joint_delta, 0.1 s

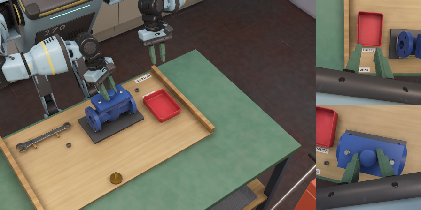R joints 125 26 -86 107 -102 82 57, 531 -39 167, 38 17 -91, 42 -91 0, 33. L joints 134 45 -86 115 -94 88 61, 515 179 216, 38 -5 -92, -16 -99 -1, 26. Torso joints 392. Base. Camera 1468 -558 1341, -52 41 -75, 57 82 5

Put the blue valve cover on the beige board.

R510498509497510508498467 L500500500501500500500500 B500500500
